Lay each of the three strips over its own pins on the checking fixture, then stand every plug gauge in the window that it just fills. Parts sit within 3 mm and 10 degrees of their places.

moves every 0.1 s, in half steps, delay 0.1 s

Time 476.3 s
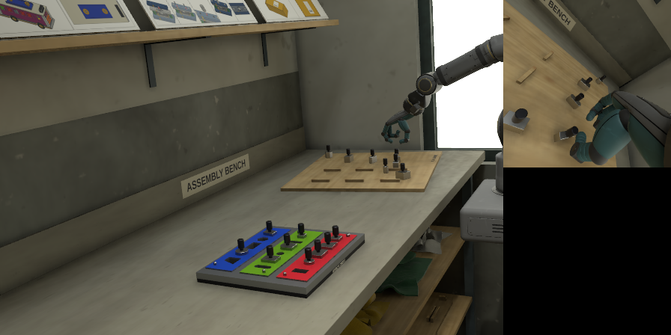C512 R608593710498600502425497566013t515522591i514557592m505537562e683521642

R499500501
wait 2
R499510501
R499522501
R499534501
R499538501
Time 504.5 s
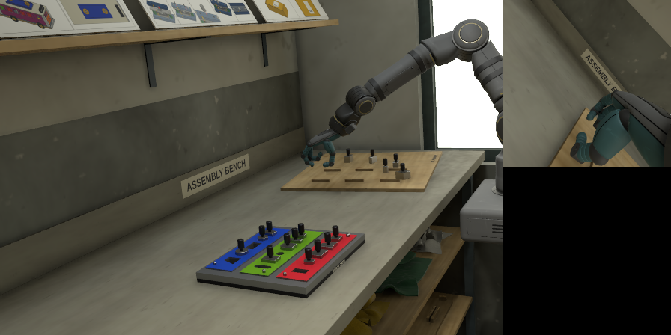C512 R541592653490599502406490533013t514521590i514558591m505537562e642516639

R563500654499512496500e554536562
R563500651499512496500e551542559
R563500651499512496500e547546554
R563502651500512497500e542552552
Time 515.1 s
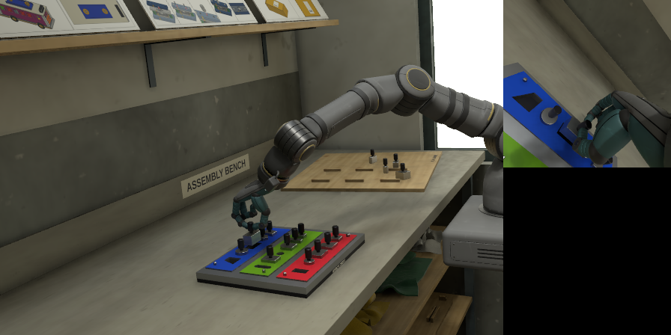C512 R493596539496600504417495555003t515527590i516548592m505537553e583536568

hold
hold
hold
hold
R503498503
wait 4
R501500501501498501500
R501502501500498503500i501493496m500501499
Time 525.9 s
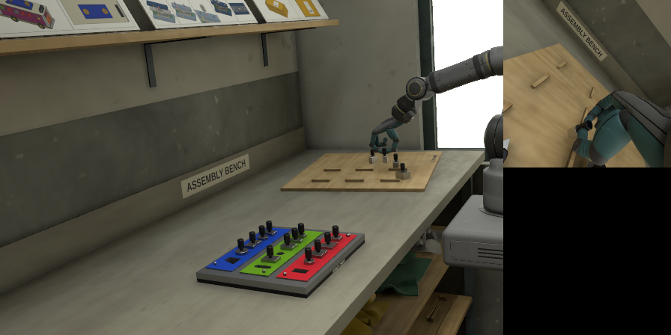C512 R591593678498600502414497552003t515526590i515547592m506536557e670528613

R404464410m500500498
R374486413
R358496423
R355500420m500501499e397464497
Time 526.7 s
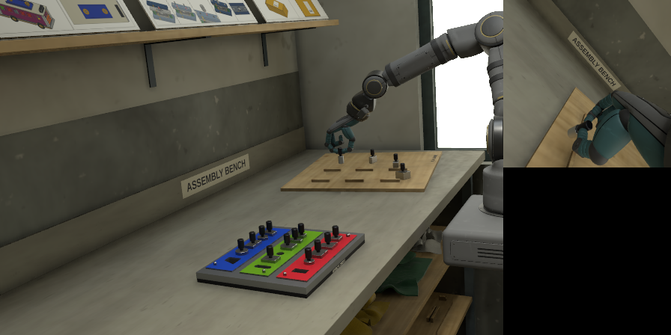C512 R553584649498600502414498552003t515526590i515547592m506537553e646513605

R396498370e423482455
R406498363
R417500355
R427500350
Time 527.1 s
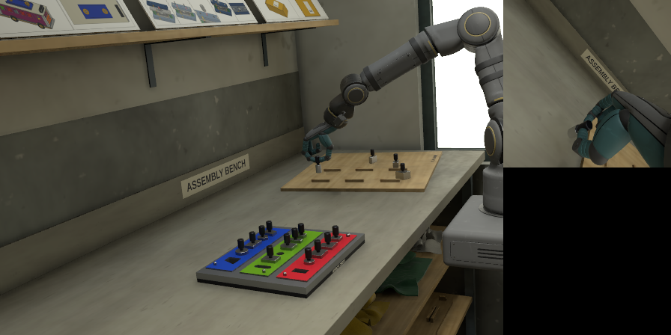C512 R536584628498600502414497551003t515526590i515547592m506537553e633510598

R439500345
R450498342e458498465
R463498338
R474498336
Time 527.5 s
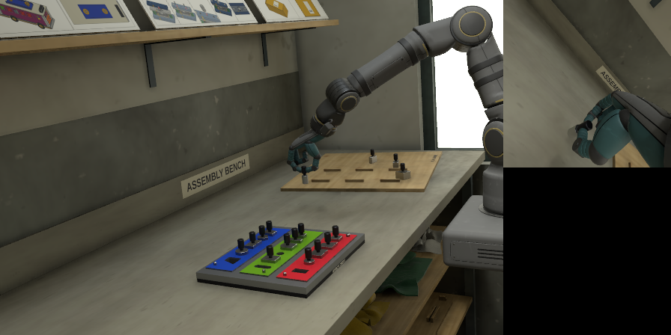C512 R526584602498600502414497552003t515526590i515547592m506537553e624508590

R484498334
R491498333
R492500334
R488500336499498499500
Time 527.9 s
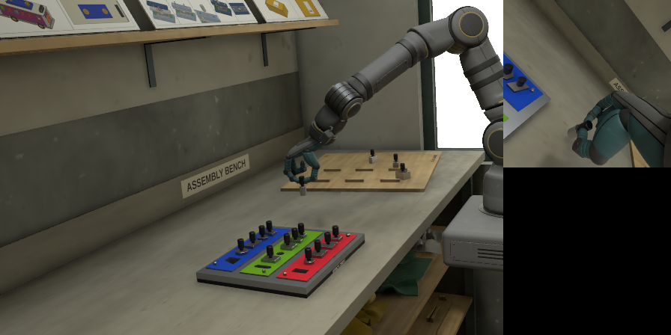C512 R523584575498600502414497552003t515526590i515547592m506537553e618509585

R474500338e418536479
R457498341e400552472
R441500345
R430500351
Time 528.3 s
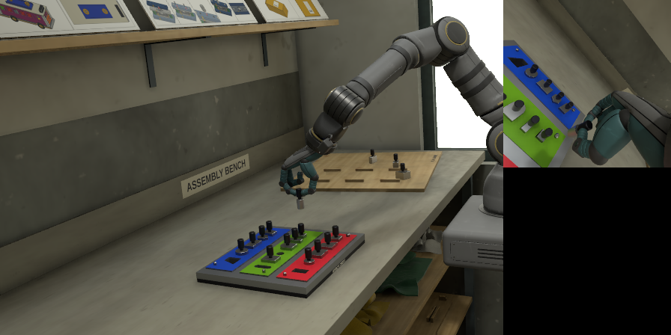C512 R518584548498600502414498551003t515526590i515547592m506537553e607513581

R433514368
R444538393
R461556429
R478560463
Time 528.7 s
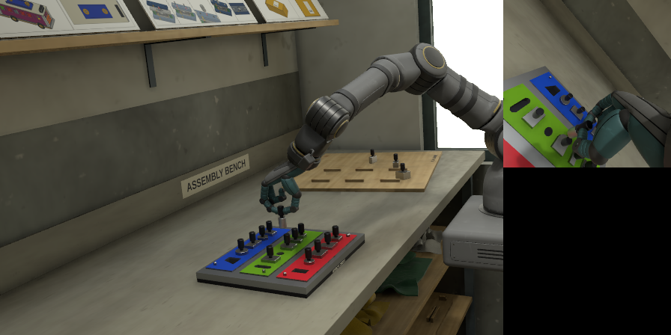C512 R508587527499600502414498551003t515526590i515547592m506537553e590526569

R490550487
R497532497
R501518501
hold
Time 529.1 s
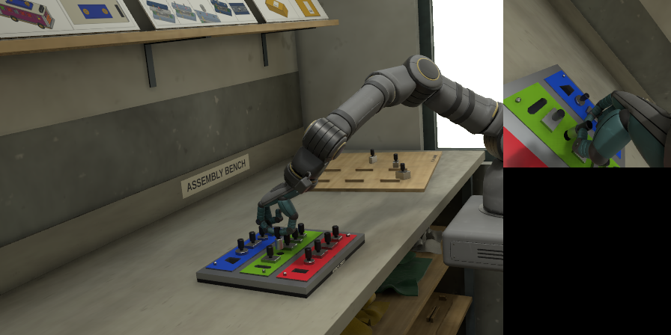C512 R506595524499600502414498551003t515526590i515547592m506537553e586531565

hold
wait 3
R501498501500502500500
R503498503
hold
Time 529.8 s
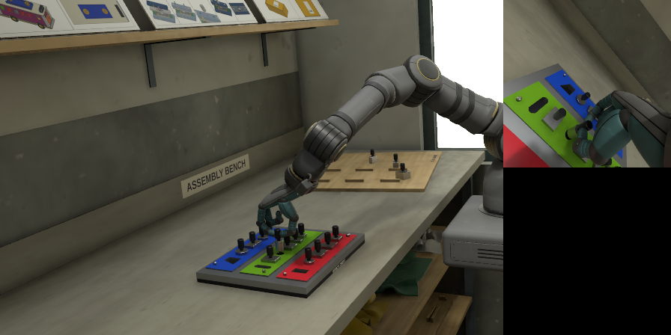C512 R506596524498600501414498551003t515526590i515547592m506537553e586532565

hold
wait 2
R500500503500500503500
R500504503501498504500
R500506503
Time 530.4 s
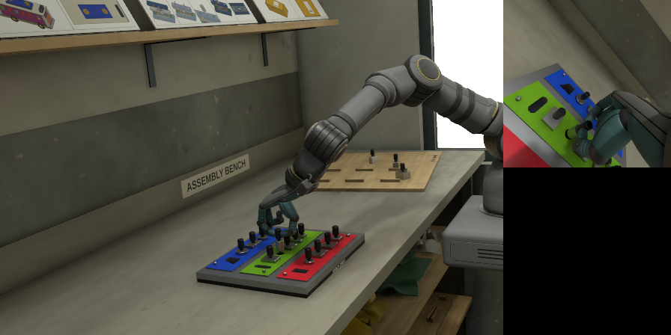C512 R506596524498600502414498552003t515526590i515547592m506537553e586531565

R500506503501500504500e497504506
R500506503
R500506503
R500506503500500500500
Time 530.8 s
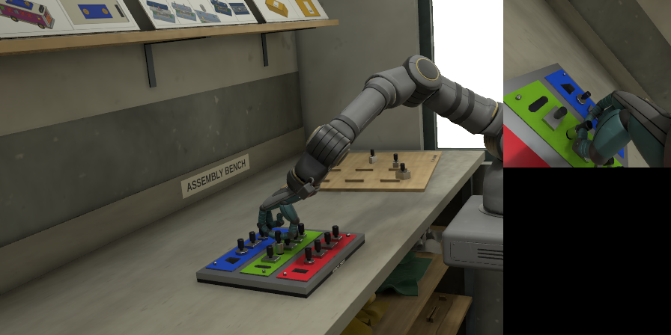C512 R506597524496600502414495551003t515526590i515547592m506537553e586532566

R500508503
R501510501
R501512501
R501512501
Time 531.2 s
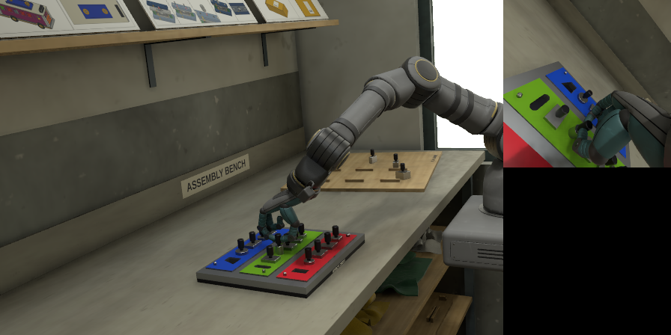C512 R506599524496600502414495551003t515526590i515547592m506537553e586532566

R501512501
R501510501
hold
hold
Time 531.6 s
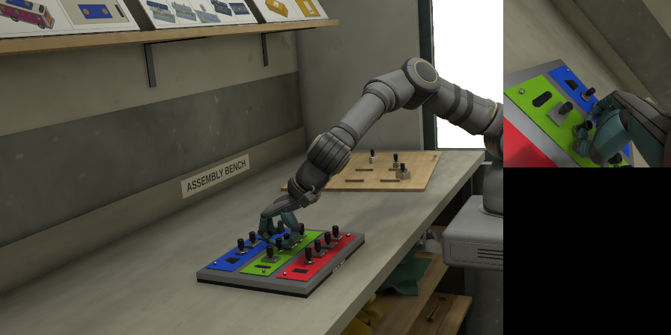C512 R506601524496600503414495551003t515526590i515547592m506537553e585533566

hold
hold
Rt501503499i501497499
Rt500499500i500499500
Ri500501500
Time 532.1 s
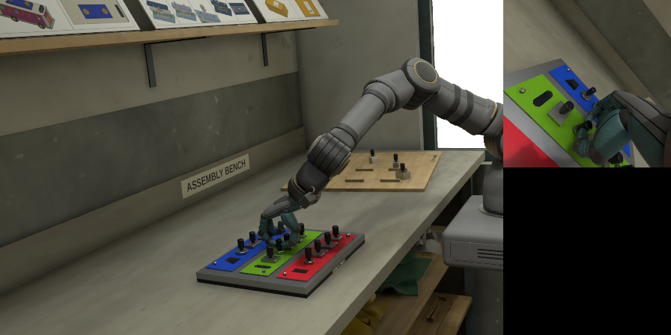C512 R506601524496600502414495551003t515526590i515547592m506537553e585533566

R500500503t500498500i500502500
Rt500498500i500503500
Rt500497500i500503499
Rt499494500i499508499m500499503
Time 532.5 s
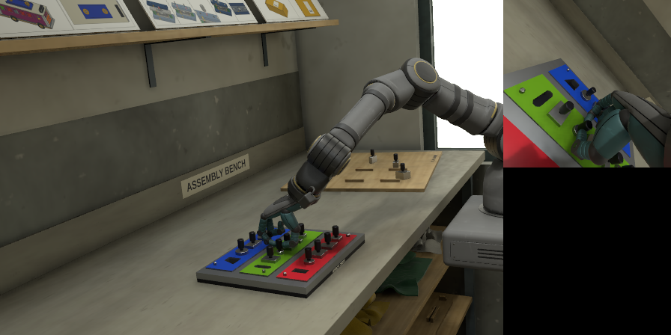C512 R506601524496600502414495551007t515524590i515550592m506537553e585533566

Rt499497500m500499506
Rt499500500m500499506
Rm500500505
R501486501m500500504
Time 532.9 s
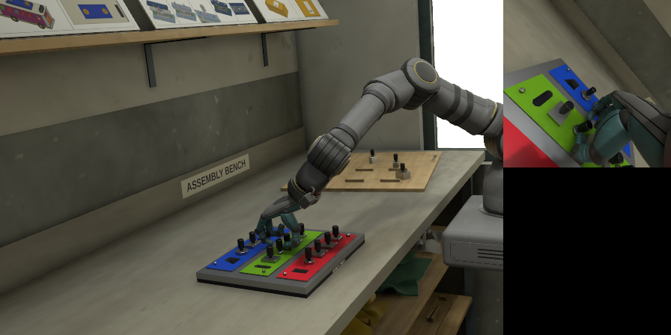C512 R506601524496600502414495551013t514521591i515557591m506536559e585533566

R501466501
R510450516500504500500
R528444540500514500500
R550454574500524500500
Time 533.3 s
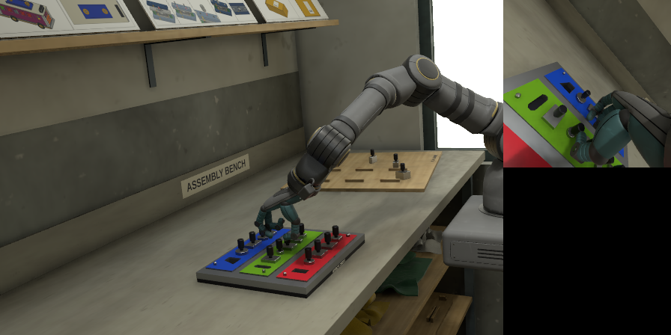C512 R507596525496600502415495552012t514522590i514557591m506536562e586531566

R572470603499536499500
R585486624499542499500e569434553
R593496636499546499500e576436549
R593500641500548497500e579442541
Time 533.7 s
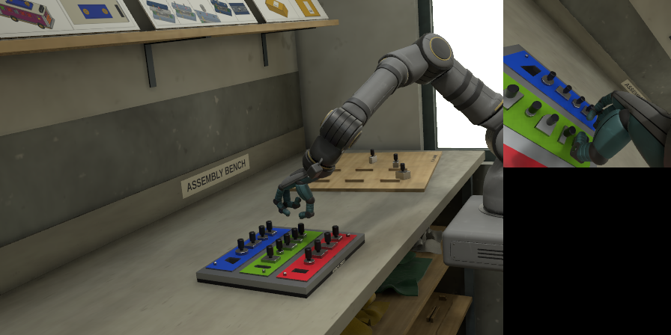C512 R518591541496600502426495567012t514522590i514557591m506536562e595521573

R588502646500552497500e577448528
R577502651500554497500e570460521
R563502656500558497500e558470519
R550502661500558497500e544482519
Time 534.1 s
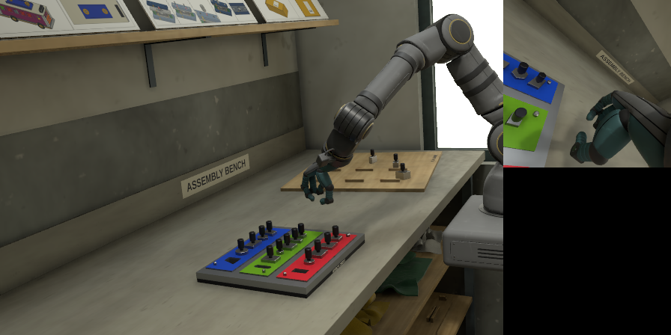C512 R531592564497600503448496585012t514522590i514557591m506536562e608512578

R542500663501556499500e531488520
R539500663500554500500
R540500662500550500500
R547500660500546500500
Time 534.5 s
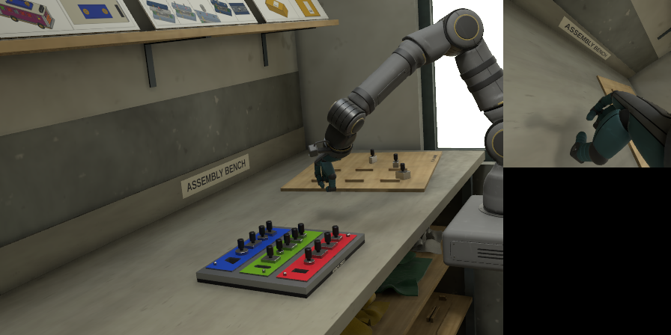C512 R538592591498600503477497597012t514522590i514557591m506536562e614509582

R553502658499542499500
R561500655501540499500
R569500651500538500500
R579500647500538500500
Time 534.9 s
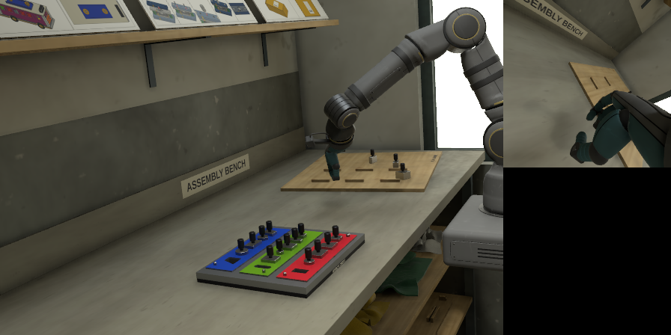C512 R547592616499600503500497600012t514522590i514557591m506536562e618509585

R587500641500538500500
R601500627501536499500
R620500606501534499500
R639500583500532500500
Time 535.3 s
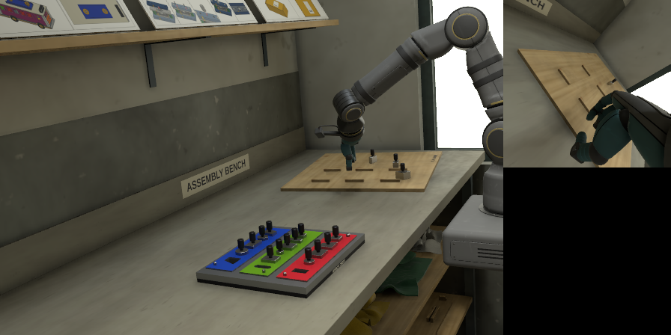C512 R561592639500600503521497598012t514522590i514557591m506536562e622508587

R650500563500532500500
R648500552500532500500
R637500546499532499500
R613500544499530499500
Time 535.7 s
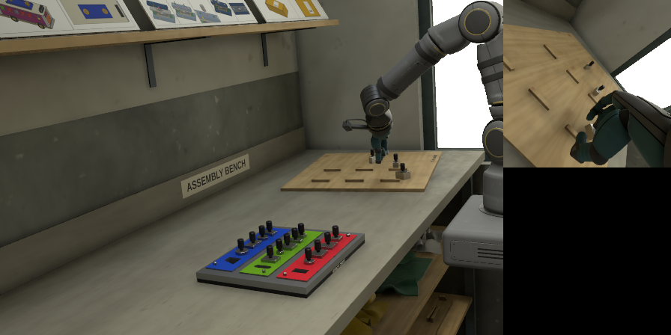C512 R585592649500600503538498592012t514522590i514557591m506536562e629505583

R584500544500524497500
R553500538500518497500
R527500524
hold
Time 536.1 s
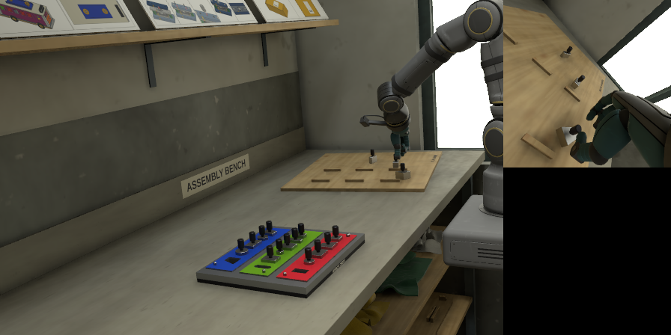C512 R599592656501600502550498586012t514522590i514557591m506536562e632505582

hold
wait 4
R497502500
hold
hold
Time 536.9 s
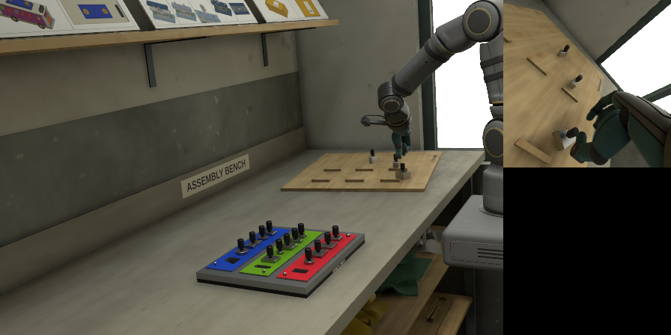C512 R599593657502600502551497586012t514522590i514557591m506536562e632505583

hold
R500510500
R503520500501500501500
R503532500
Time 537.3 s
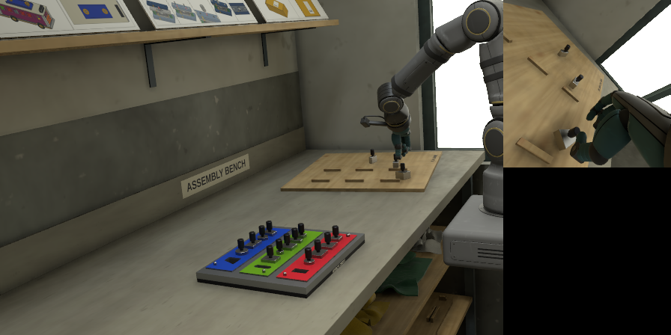C512 R599593657502600502551497586012t514522590i514557591m506536562e632505583

R503536500
R503534500
R501528501
hold
